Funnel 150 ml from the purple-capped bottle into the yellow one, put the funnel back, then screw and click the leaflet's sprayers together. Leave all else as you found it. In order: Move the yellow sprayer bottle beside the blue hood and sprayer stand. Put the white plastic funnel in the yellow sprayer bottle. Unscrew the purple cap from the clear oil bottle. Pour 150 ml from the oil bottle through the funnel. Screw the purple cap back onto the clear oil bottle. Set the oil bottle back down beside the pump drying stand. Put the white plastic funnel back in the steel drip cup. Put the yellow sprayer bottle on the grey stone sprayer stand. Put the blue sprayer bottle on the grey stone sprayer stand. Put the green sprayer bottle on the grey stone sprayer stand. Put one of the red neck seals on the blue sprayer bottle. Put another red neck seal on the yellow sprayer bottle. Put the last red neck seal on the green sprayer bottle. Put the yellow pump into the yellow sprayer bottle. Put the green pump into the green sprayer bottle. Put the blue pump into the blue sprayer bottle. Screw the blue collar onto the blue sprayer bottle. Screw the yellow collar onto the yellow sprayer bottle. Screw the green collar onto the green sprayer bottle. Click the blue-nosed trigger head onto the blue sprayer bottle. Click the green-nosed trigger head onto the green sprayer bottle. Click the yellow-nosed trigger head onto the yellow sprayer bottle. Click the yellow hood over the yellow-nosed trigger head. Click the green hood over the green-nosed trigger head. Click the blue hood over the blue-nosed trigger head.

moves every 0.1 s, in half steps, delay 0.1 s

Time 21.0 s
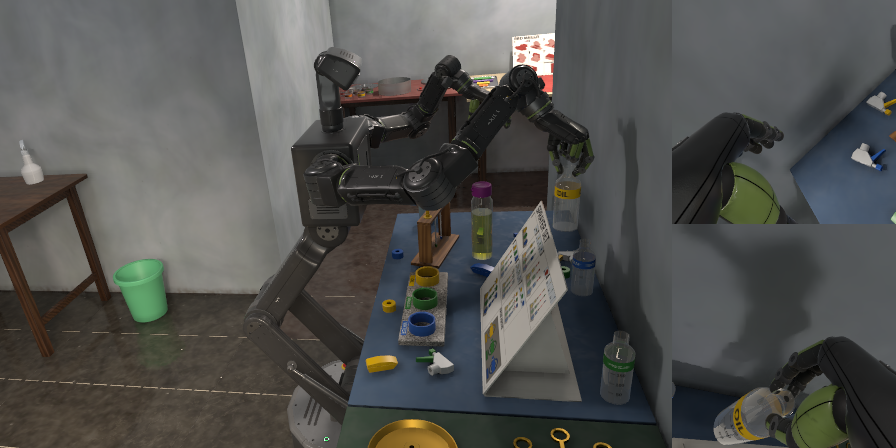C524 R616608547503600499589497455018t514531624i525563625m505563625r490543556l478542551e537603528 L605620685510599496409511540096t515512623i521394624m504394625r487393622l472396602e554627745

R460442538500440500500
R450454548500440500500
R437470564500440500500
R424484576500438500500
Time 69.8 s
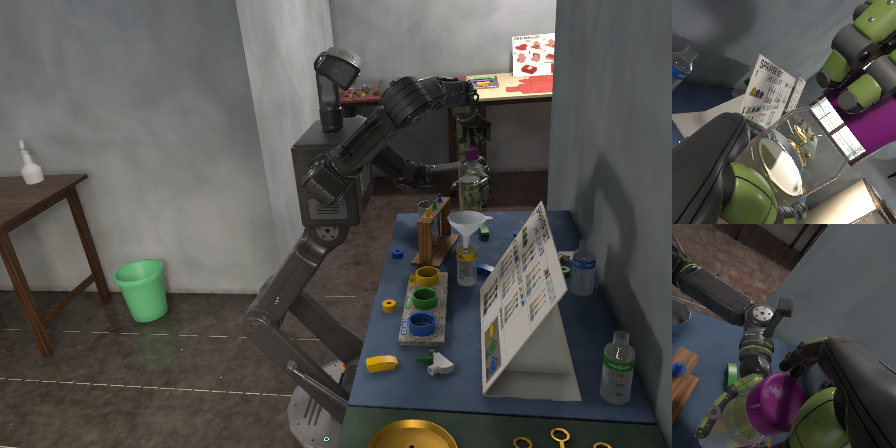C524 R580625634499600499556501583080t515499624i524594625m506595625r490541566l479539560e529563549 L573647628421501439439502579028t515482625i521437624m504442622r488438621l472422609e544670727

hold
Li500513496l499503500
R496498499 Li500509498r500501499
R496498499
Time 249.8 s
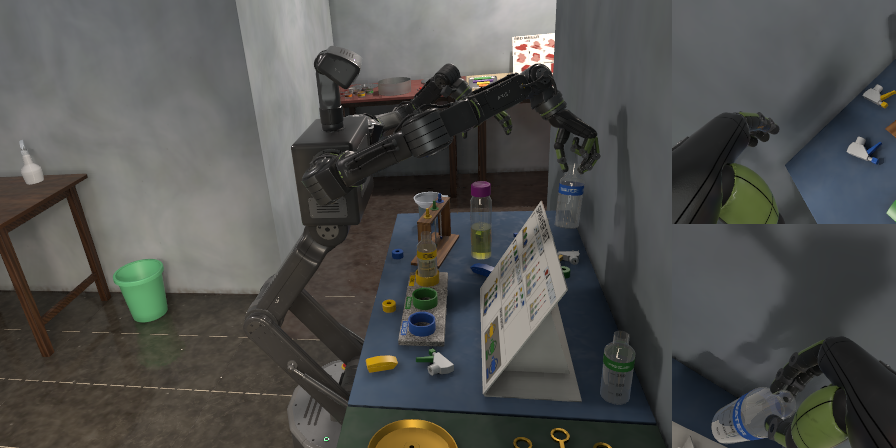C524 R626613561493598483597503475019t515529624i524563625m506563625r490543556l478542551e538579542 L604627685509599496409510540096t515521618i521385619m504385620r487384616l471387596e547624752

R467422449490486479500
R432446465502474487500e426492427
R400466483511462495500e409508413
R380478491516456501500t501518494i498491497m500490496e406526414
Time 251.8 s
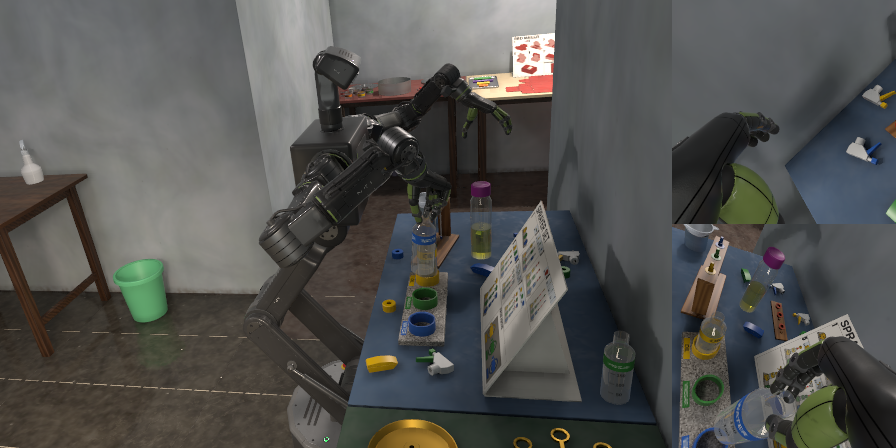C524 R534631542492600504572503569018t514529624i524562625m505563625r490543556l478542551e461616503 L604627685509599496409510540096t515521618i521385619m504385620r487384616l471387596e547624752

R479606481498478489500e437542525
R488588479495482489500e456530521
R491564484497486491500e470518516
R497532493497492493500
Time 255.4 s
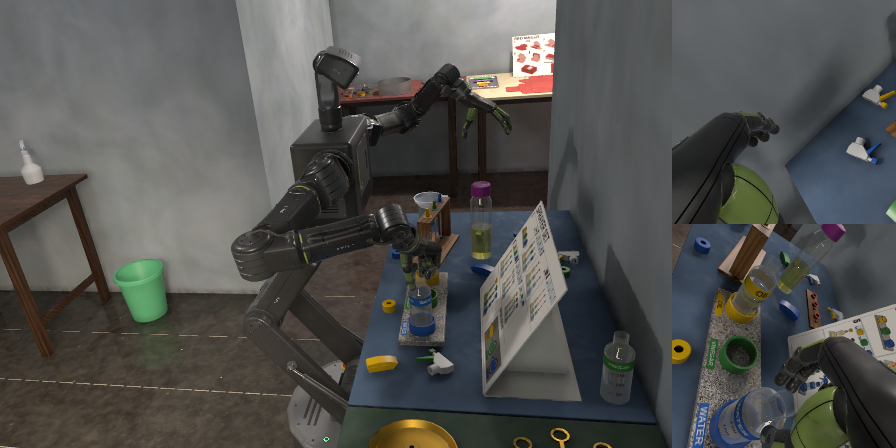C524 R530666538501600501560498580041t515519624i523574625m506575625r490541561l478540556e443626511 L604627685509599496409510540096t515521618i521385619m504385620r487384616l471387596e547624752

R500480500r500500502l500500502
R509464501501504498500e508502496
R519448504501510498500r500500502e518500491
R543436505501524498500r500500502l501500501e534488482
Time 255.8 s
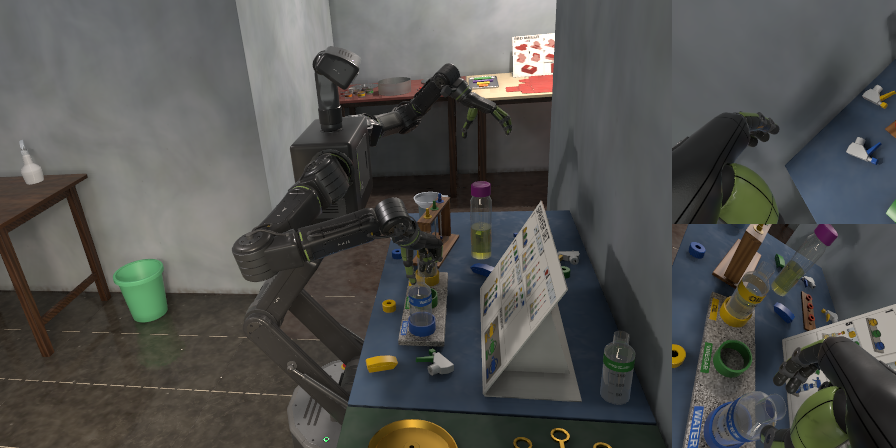C524 R531661539502600502562497579040t515519625i524574626m506575625r490541563l478540558e444626510 L603627685509599496409510540096t515521618i521385619m504385620r487384616l471387596e547624752

R568432508501538498500i500501500e547474474
R587430511502550497500e568464472
R600430513503558495500r500499501l500499501
R603430512503560495500
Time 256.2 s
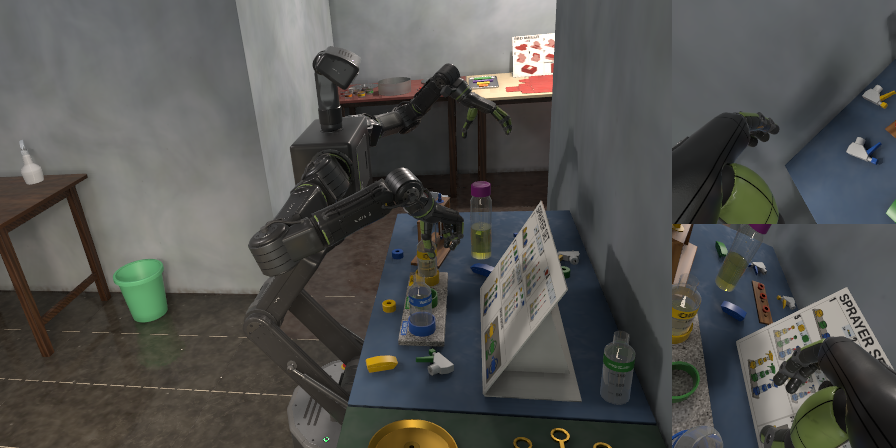C524 R547646540504600501582496557041t515519625i524575626m506575625r490541565l479540559e454621505 L604627685509599496409510540096t515521618i521385619m504385620r487384616l471387596e547624752

R602430514503560495500
R595434514503556495500
R586440513502550494500
R562456509501538496500
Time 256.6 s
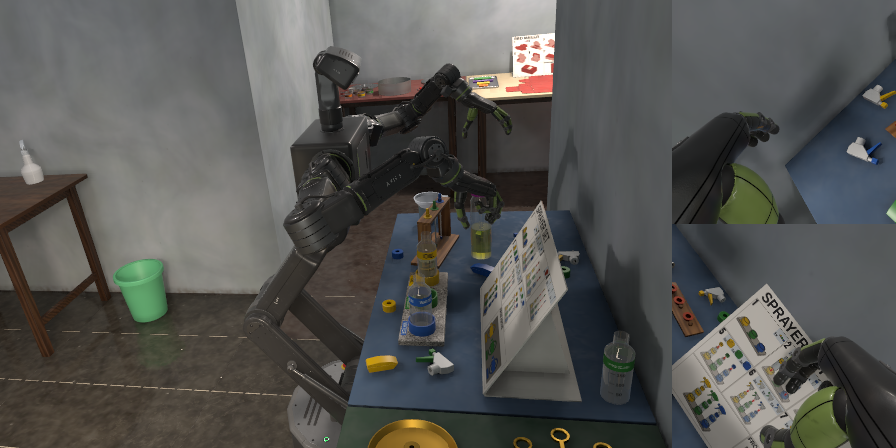C524 R568632543507600501598492517041t515519625i524575626m506575625r490540566l479539560e474609501 L604627685509599496409510540096t515521618i521385619m504385620r487384616l471387596e547624752

R537472503501524496500e537466506
R514486500e515484503
Re506496502
R497502501500502500500
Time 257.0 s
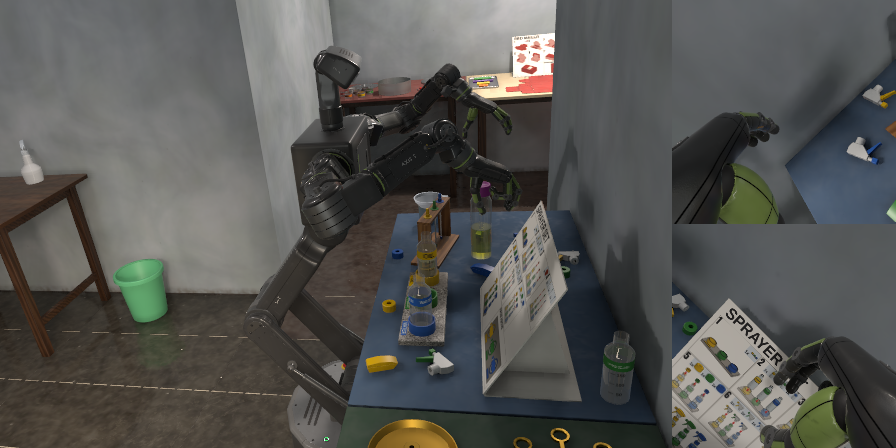C524 R576627544510600500599490503041t515519625i524575626m506575625r490540566l479539560e484602502 L604627685509599496409510540096t515521618i521385619m504385620r487384616l471387596e547624752

hold
hold
R497498501
hold
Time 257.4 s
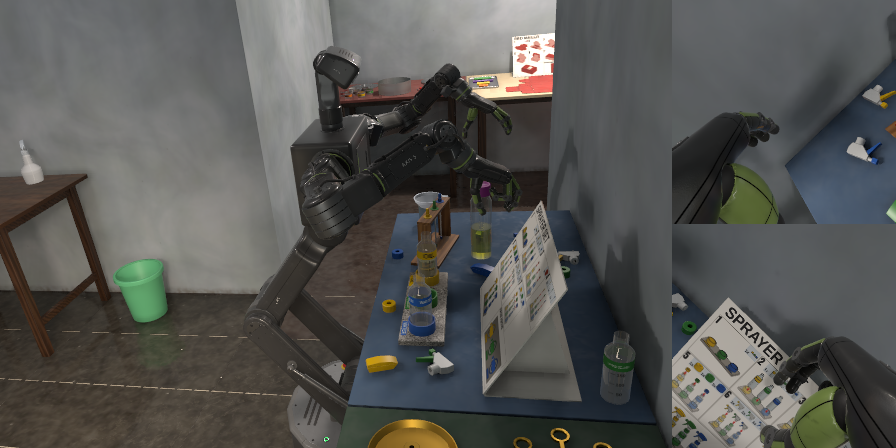C524 R576628544510600500600490502041t515519625i524575626m506575625r490540566l479539560e485602502 L604627685509599496409510540096t515521618i521385619m504385620r487384616l471387596e547624752

hold
R496498499
R496498499
hold
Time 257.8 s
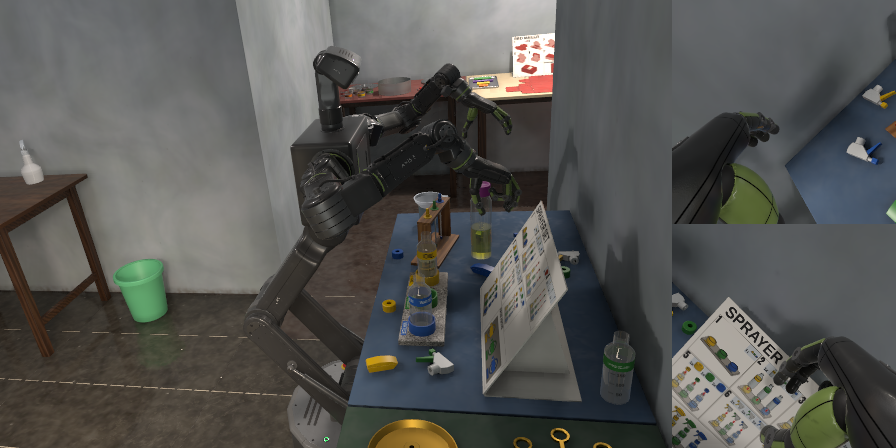C524 R576628544510600500600490502041t515519625i524575626m506575625r490540566l479539560e484602502 L604627685509599496409510540096t515521618i521385619m504385620r487384616l471387596e547624752

hold
B500497500
B501488500
B502476501
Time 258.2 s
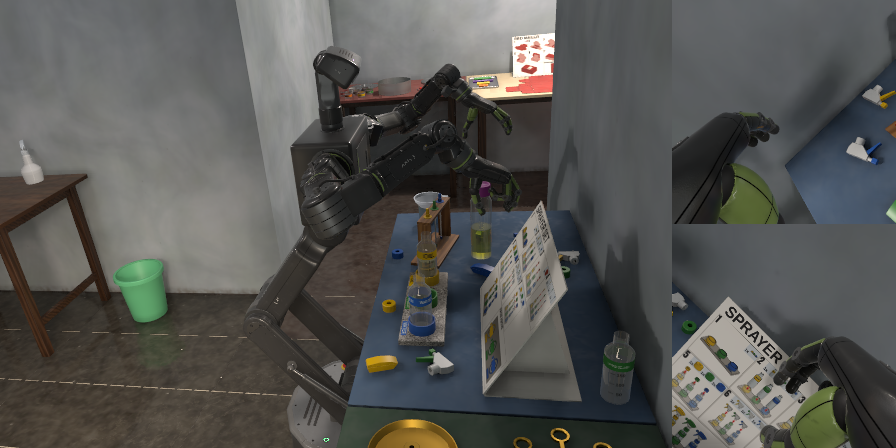C524 R576627544510600500600490502041t515519625i524575626m506575625r490540566l479539560e484602502 L604627685509599496409510540096t515521618i521385619m504385620r487384616l471387596e547624751

B502464502
B502454502
B503446502
B504442502
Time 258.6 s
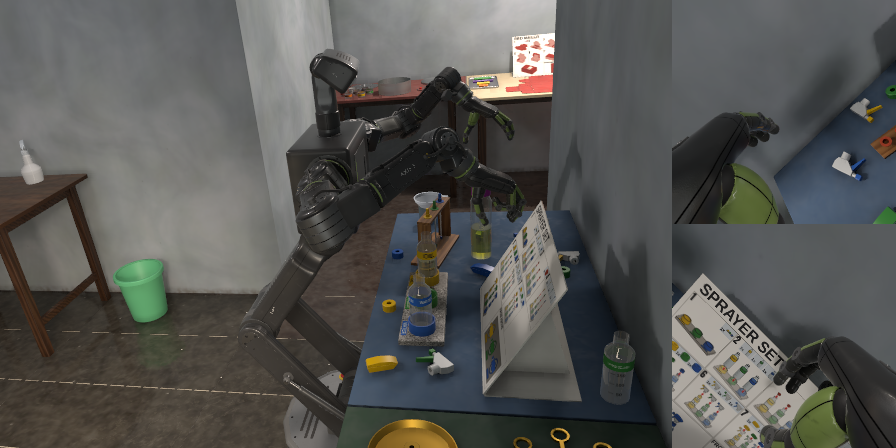C524 R574628527510600500600490502041t515519625i524575626m506575625r490540566l479539560e482603488 L601627668509599496409510540096t515521618i521385619m504385620r487384616l471387596e545624737

B504442503
B503446503
B503452502
B502459501
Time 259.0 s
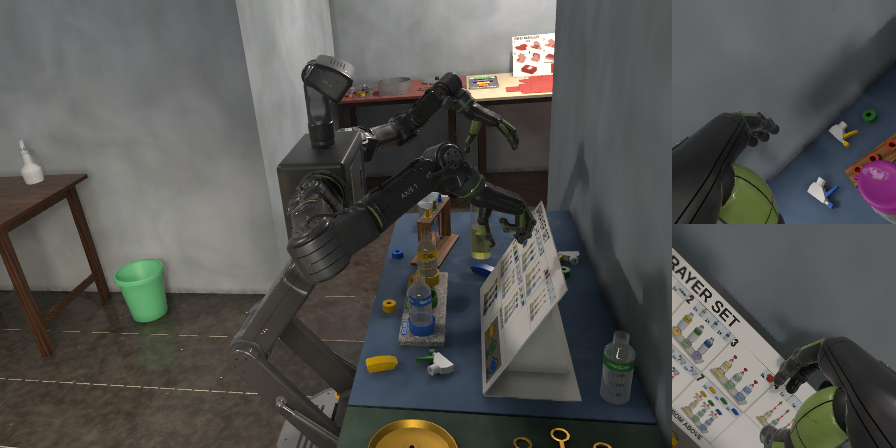C524 R571628503510600501599490503041t515519625i524575626m506575625r490540566l479539560e481602463 L597627644509600497408510539096t515521618i521385619m504385620r487384616l471387596e540624714

B502470501
B501482501
hold
hold
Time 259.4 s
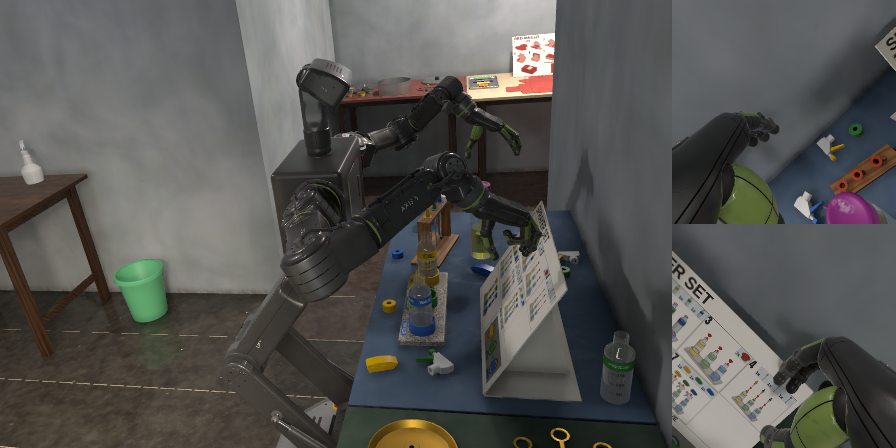C524 R570628492510600501599490503041t515519625i524575626m506575625r490540566l479539560e480602450 L596626633509600497408510539096t515521618i521385619m504385620r487384616l471387596e538624700

hold
hold
hold
hold
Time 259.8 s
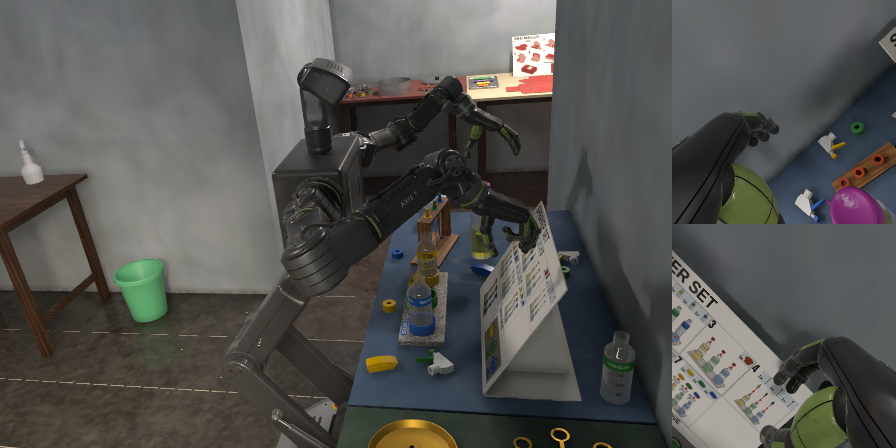C524 R570627494510600500599490503041t515519625i524575626m506575625r490540566l479539560e479602450 L596627635509599496408510539096t515521618i521385619m504385620r487384616l471387596e538624700

hold
hold
hold
R507490497500508500500m500501500
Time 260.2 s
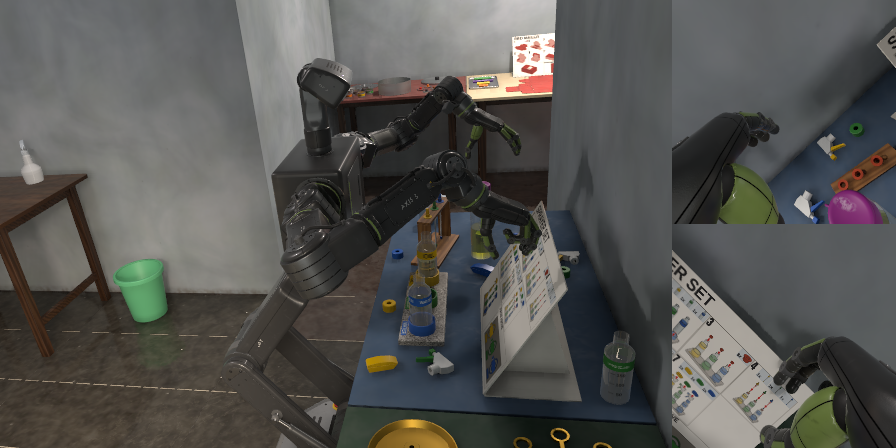C524 R570628493510600501599490503041t515519625i524575626m506575625r490540566l479539560e479602449 L596627634509599496408510539096t515521618i521385619m504385620r487384616l471387596e538624700

R517482492502518501500
R536468486502534501500
R552460480502546504500
R571460474502554504500
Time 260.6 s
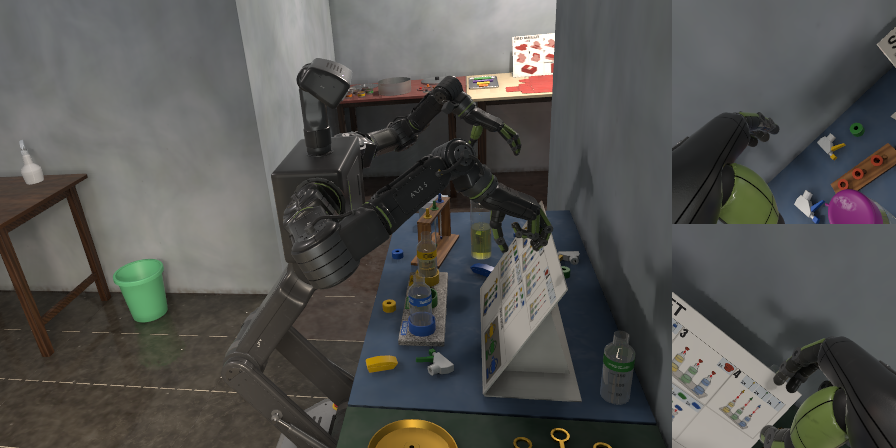C524 R576623490509600500598491485041t515519625i524575626m506576625r490540566l479539560e484599451 L596627634509599496408510539096t515521618i521385619m504385620r487384616l471387596e538624700

R585468468502558504500e587448540
R596484462501556506500e593454549
R604498458501556506500e599466558
R595528461501552503500e592486556
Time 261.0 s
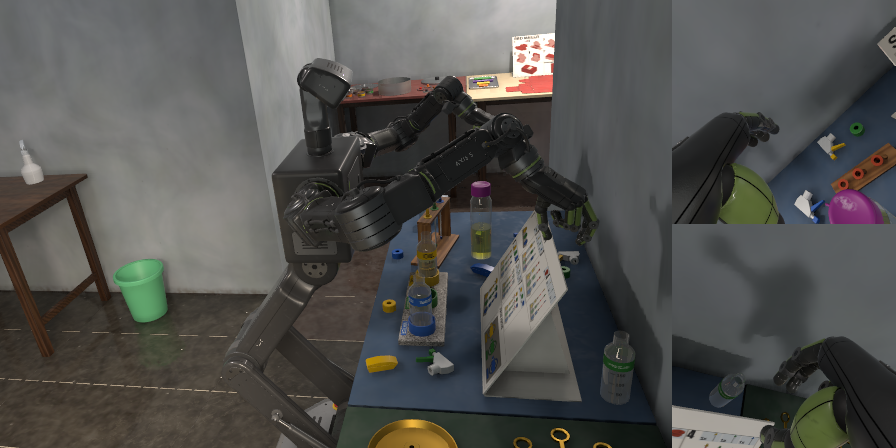C524 R596618483504600499584496446041t515519625i524575626m506576625r490540566l479539560e503589459 L596627634509599496408510539096t515521618i521385619m504385620r487384616l471387596e538624700

R579558467501548503500
R561586471499544502500
R546606478499540502500
R538614480500536500500
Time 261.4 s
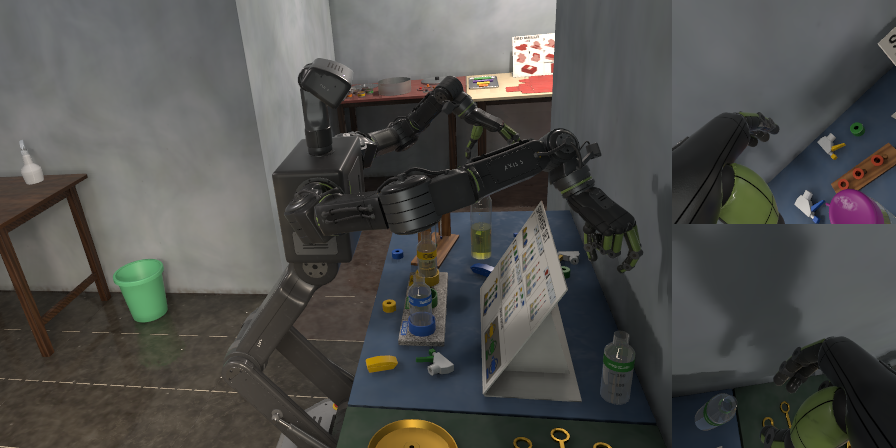C524 R612632477501600499560499420041t515519625i524575626m506576625r490540566l479539560e521589470 L596627634509599496408510539096t515521618i521385619m504385620r487384616l471387596e538624700

R533604484502532501500e551544535
R522576489500524500500e539530532
R515548493500516500500
R503522495500508500500
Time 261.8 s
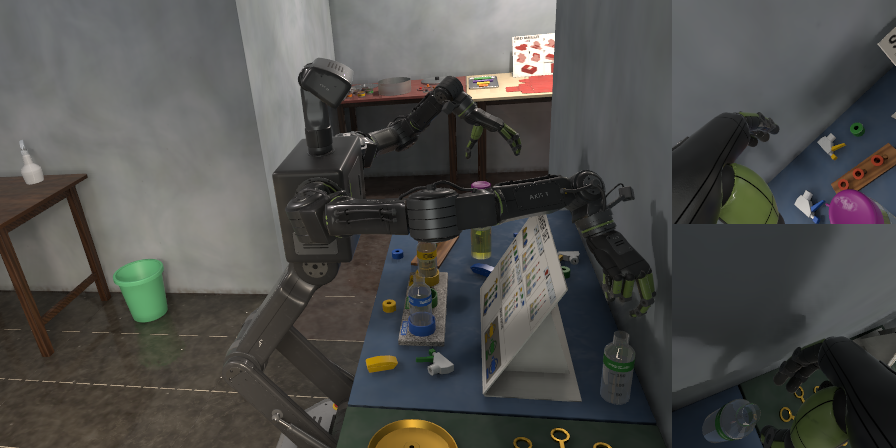C524 R619652474500600499542500409041t515519625i524575626m506576625r490540566l479539560e532598477 L596627634509600496408510539096t515521618i521385619m504385620r487384616l471387596e538624700

hold
hold
hold
R498498499
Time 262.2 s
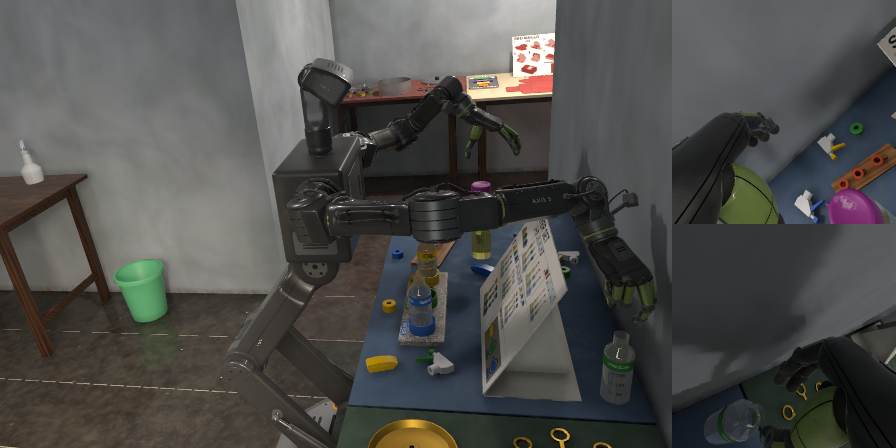C524 R619654474499600500540500408041t515519625i524575626m506576625r490540566l479539560e533600478 L596627634509599496408510539096t515521618i521385619m504385620r487384616l471387596e538624700

hold
hold
R498498499
hold
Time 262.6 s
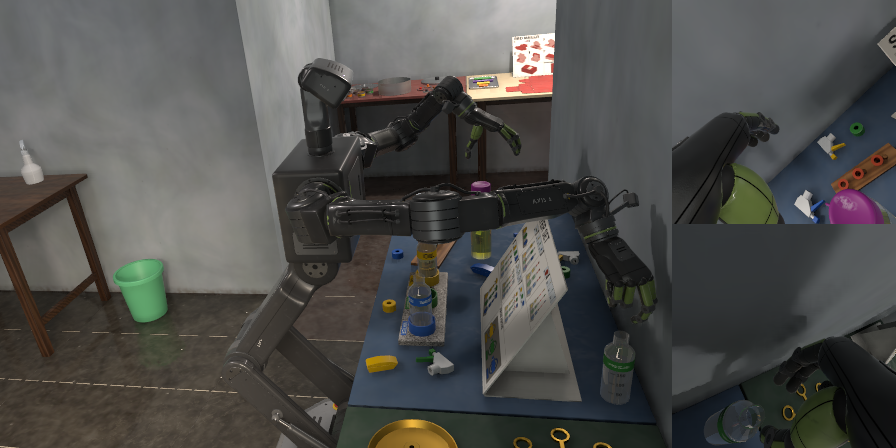C524 R619654474499600500540500408041t515519625i524575626m506576625r490540566l479539560e533600478 L596627634509599496408510539096t515521618i521385619m504385620r487384616l471387596e538624700

R498498499
hold
hold
R498510499
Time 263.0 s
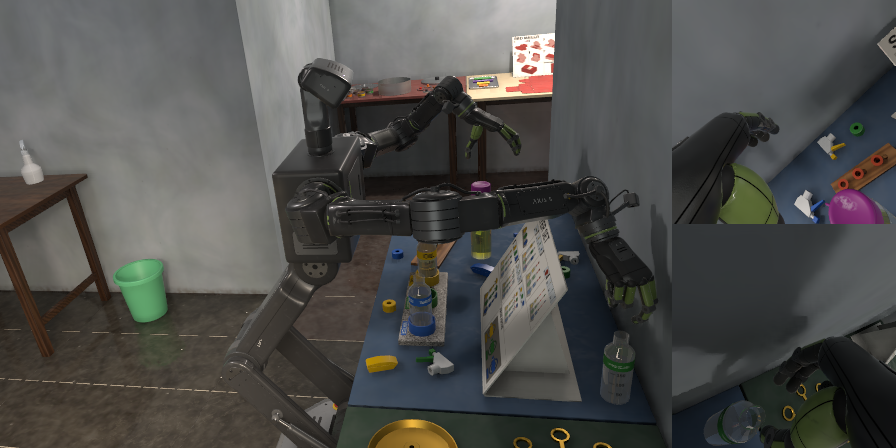C524 R619654473499600500540500408041t515519625i524575626m506576625r490540566l479539560e533600479 L596627634509599496408510539096t515521618i521385619m504385620r487384616l471387596e538624700

R496524499
R496540499
R495550497
R497552498
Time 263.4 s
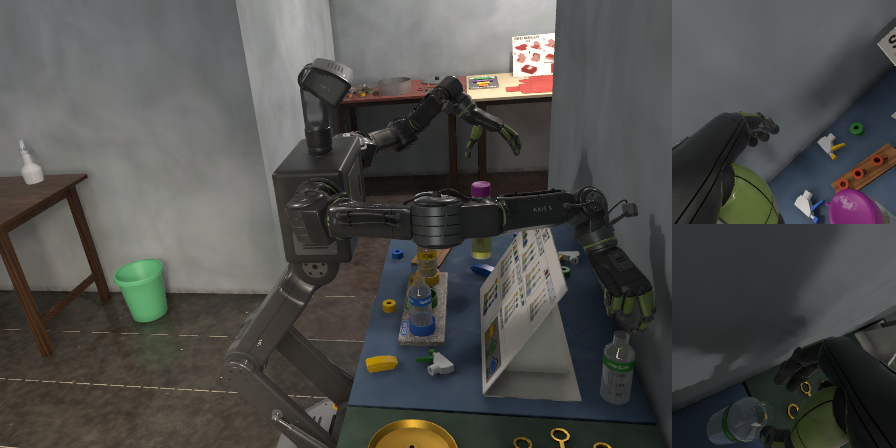C524 R619661474499600500540500408041t515519625i524575626m506576625r490540566l479539560e533602478 L596627634509599496408510539096t515521618i521385619m504385620r487384616l471387596e538624700

R496546499
R497532501
R498520499
hold
